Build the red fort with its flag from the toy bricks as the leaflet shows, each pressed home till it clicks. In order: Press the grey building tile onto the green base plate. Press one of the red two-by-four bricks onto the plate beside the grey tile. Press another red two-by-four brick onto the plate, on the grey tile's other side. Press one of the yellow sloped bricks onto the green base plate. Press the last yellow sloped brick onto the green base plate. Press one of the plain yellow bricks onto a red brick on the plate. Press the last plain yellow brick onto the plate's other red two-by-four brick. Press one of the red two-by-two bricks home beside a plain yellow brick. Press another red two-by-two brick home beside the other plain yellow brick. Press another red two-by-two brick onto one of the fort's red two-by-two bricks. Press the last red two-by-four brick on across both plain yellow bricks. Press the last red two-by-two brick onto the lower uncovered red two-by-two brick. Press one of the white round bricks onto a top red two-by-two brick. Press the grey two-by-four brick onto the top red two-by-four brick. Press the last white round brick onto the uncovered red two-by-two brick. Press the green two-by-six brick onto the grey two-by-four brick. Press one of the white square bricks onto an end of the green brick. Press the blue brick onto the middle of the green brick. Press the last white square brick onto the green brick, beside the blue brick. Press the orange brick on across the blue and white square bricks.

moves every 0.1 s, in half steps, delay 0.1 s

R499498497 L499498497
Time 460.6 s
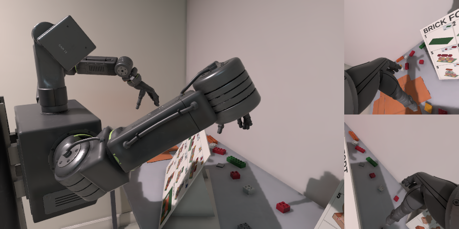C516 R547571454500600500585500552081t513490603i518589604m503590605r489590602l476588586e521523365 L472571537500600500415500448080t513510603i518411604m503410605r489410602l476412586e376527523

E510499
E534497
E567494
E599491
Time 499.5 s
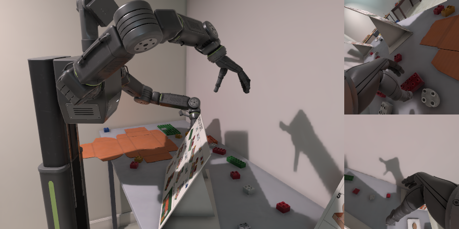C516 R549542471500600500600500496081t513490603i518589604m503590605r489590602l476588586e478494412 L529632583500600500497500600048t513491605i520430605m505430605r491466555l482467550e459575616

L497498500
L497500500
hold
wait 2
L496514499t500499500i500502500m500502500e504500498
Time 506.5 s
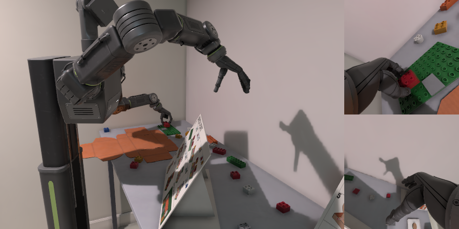C516 R549542471500600500600500496081t513490603i518589604m503590605r489590602l476588586e478494412 L490636674501600501406502466027t512482605i520443605m505442605r491464547l482465543e419587612

L498504499
L498502499t502484496i499507498
L498504499
hold
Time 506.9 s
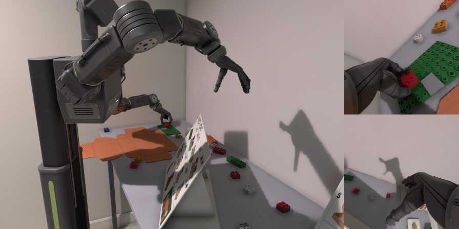C516 R549542471500600500600500496081t513490603i518589604m503590605r489590602l476588586e478494412 L490637674501600501406502466027t512482605i520443605m505442605r491464547l482465543e419587611

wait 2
L498500499
L498496499
L497494497
L497492497
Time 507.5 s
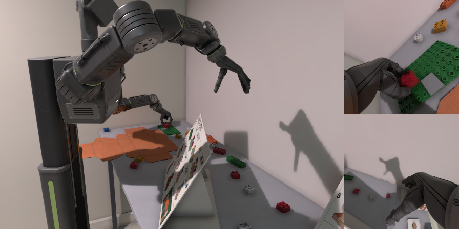C516 R549542471500600500600500496081t513490603i518589604m503590605r489590602l476588586e478494412 L490637674501600501406502466027t513482604i520443605m505443605r491464547l482465543e419587612

L497492497
hold
hold
L498496499
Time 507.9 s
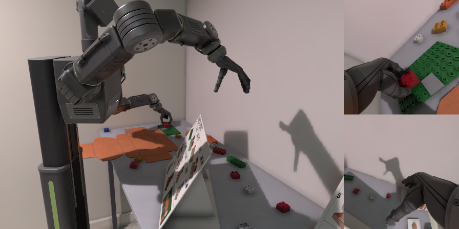C516 R549542471500600500600500496081t513490603i518589604m503590605r489590602l476588586e478494412 L490636674501600501406502466027t513482604i520443605m505443605r491464547l482465543e418587612

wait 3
L500498497500500503500
L500500497
hold
L498502499
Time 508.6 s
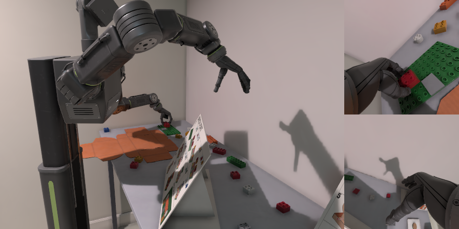C516 R549542471500600500600500496081t513490603i518589604m503590605r489590602l476588586e478494412 L490636674500600501406501466027t513482604i520443605m505443605r491464547l482465543e419587612

L498502499
L498504499
L498504499
L497504497
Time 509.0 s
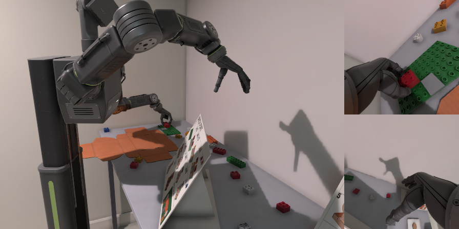C516 R549542471500600500600500496081t513490603i518589604m503590605r489590602l476588586e478494412 L490637674500600501406500466027t513482604i520443605m505443605r491464547l482465543e419587612

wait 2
L498500499t501492499i499504499m500504499
Lt500501500i500501500m500501500
L498498499i500499500m500499500
Lt500501500i500498500m500498500
L497490497t500501500i500497500m500497500
L497482497t500502500i500497500m500497500
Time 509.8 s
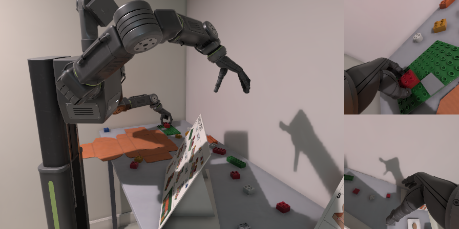C516 R549542471500600500600500496081t513490603i518589604m503590605r489590602l476588586e478494412 L490637674500600501406500466031t513484605i520441605m505441605r491464547l482465543e419587612

L498472499t500503500i500497500m500497500
L498468499t500495500i500503500m500503500r501502508l501503507
L498472499t500493500i500505500m500505500
L498478499498500499500
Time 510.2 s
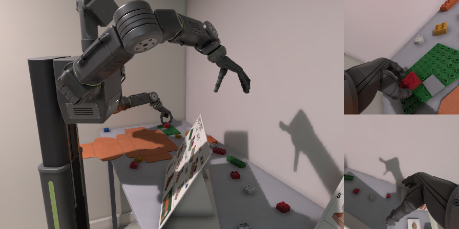C516 R549542471500600500600500496081t513490603i518589604m503590605r489590602l476588586e478494412 L490633674500600501406500466031t513484605i520440605m505440605r492466551l482466546e418586612

L498486499t500494500i500505500m500505500r500500503
L498490499t500495500i500505500m500505500
Lt500495500i500505500m500505500
Lt500495500i500505500m501505500
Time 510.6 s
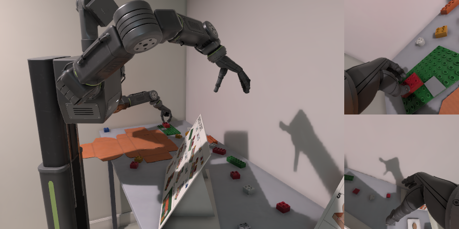C516 R549542471500600500600500496081t513490603i518589604m503590605r489590602l476588586e478494412 L490631674500600500406500466017t513476605i520446605m505446605r492466555l482468550e418586613

L498498499t499495500i500505500m501505500
L498500499t499495500i500505500m500505500
L498504499t500495500i500505500m500505500
L498506499t500495500i500505500m500505500
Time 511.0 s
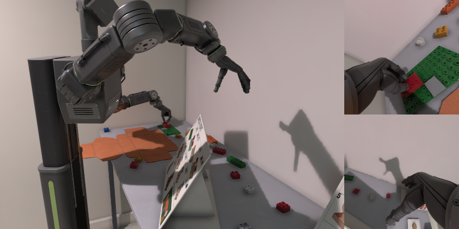C516 R549542471500600500600500496081t513490603i518589604m503590605r489590602l476588586e478494412 L490631674500600500406500466006t512471605i520452605m505452605r492466556l482468550e418585613

L498506499t500495500i500506500m500505500
L497508497t500494500m500504500
L497508497t500494498i499504499m500503499
L497510497t501489496i498506498m499506497r500500498l500499499
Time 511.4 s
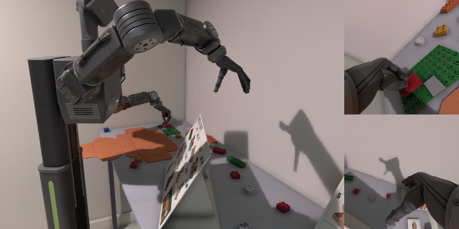C516 R549542471500600500600500496081t513490603i518589604m503590605r489590602l476588586e478494412 L491632674501600500406501466000t513466605i520457606m505457606r492466556l482468550e418586613

L497514497t501493497i499504498m499504498l500500498
L496518499t500495499i499503499m500503499r500500497
L496520499m500502499l500500498
L496524499
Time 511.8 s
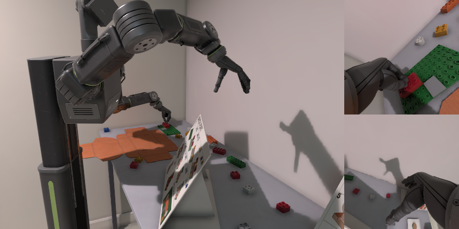C516 R549542471500600500600500496081t513490603i518589604m503590605r489590602l476588586e478494412 L491633674501600501406501466000t512465605i520459605m505459605r492466553l482467548e419586612

L496528499t501495499i500501500m500501500l500499500
L496530499t501494498i500502499r500500501
Lt501492497i499502499m500502499
Lt501493497
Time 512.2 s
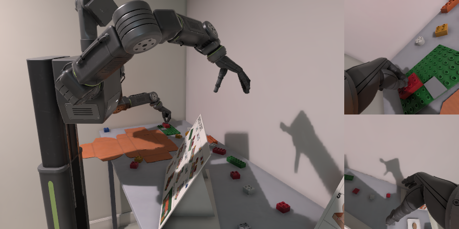C516 R548542470500600500600500496081t513490603i518589604m503590605r489590602l476588586e478494412 L491633674502600501406502466000t513465605i520459605m505460605r492466553l482467548e419586612

Lt501489496i499504498m500503498r500500499
Lt502484493i498506497m499506497r500500498l500500498
Lt502481492i498507497m499507497
Lt502481492i498507497m499507497r500500498
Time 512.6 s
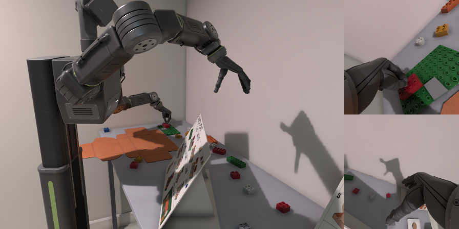C516 R549542470500600500600500496081t513490603i518589604m503590605r489590602l476588586e478494412 L492633674502600501406502466000t512464604i519460605m505460604r492466552l482466547e420586612

L490530499r500500498l501499498
L490536499r500500498
L490538499t502492497i499503499m501502499r500500498l500499498
Lt501498499i501500500m501499500r499499498
L490538499498500506500t500498499r499499500l499500500
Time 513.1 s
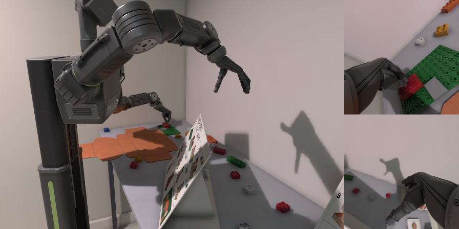C516 R548542470500600500600500496081t513490603i518589604m503590605r489590602l476588586e478494412 L491633674502600501406503466000t512463604i519460605m505460604r492466549l482465544e420586612

Lr500499501l500501502
Lt500495498m499500500r500500502
hold
Lm500499501
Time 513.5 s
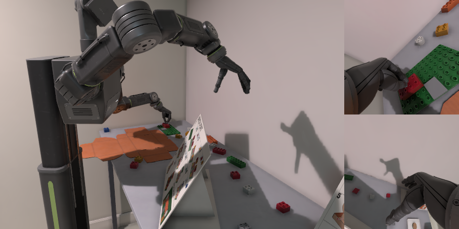C516 R548542470500600500600500496081t513490603i518589604m503590605r489590602l476588586e478494412 L491634674502600501406502465000t512466605i519462604m504460604r492465550l482466546e420586613

Lm500499501
L491540498i501497501
L491542498
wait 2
L488538498t500495498
L488522498
L488506498
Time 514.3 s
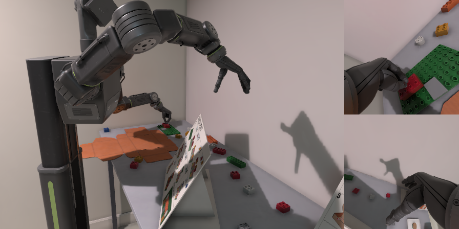C516 R548542470500600500600500496081t513490603i518589604m503590605r489590602l476588586e478494412 L491634674502600502406502465000t511466604i519462603m504460604r492465550l482466546e420586613

L490494499
L495484496t500496498i502497501m499499501
L507474482t500504500i503491502m500492502r500500501l501500501
L523466461500498500500t499519501i502481503m500480502r500501503l500500501
